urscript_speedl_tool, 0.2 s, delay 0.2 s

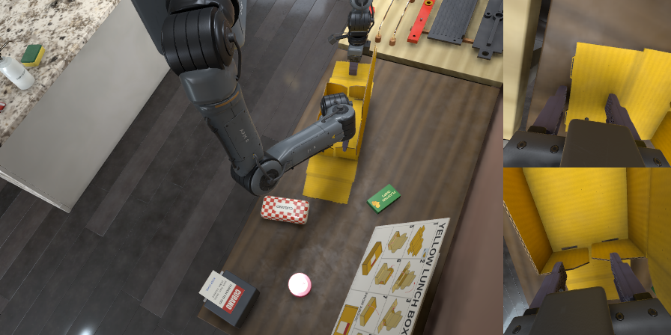R 74 1130 644, -1 100 0, 96 1 -29, 66. L 189 1200 1017, -2 100 -7, -29 -7 -96, 59. Base. Camera 2015, -15 88 45, 99 17 0

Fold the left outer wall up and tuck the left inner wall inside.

speedl(in_tool([0.000, 0.000, 0.000, 0.00, 0.00, 0.00]), a=5) # right
rq_move(77) # right
speedl(in_tool([-0.002, 0.013, -0.002, 0.00, 0.00, 0.00]), a=5) # left
rq_move(96) # left
set_base([0.000, 0.000, 0.00])
